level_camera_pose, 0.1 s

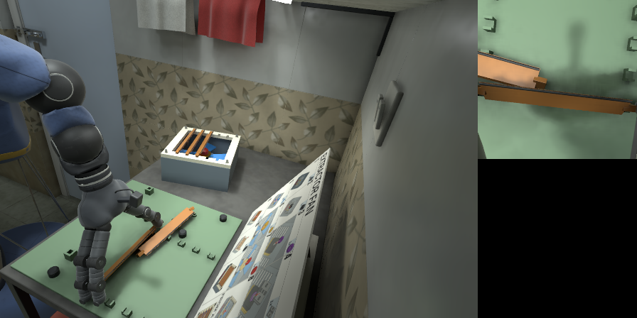R -182 488 388, 29 95 -12, -31 -2 -95, 152, tips 0 -107 167, 15 102 171, -15 105 169. Base. Camera 521, 6 50 86, 99 -11 0
R454622347529595488469498405152t500500500i500500500m500500500 B500500500

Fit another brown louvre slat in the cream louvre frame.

R454623347t500502501i500499500m500496502
